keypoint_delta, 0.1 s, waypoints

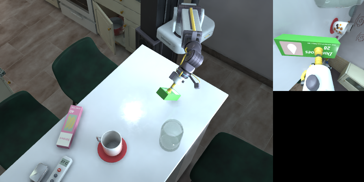R 152 1084 727, -57 67 -47, -28 -70 -66, 0. Camera 1217, 0 83 56, 100 0 0

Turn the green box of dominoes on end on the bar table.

R471513494477467482481463486
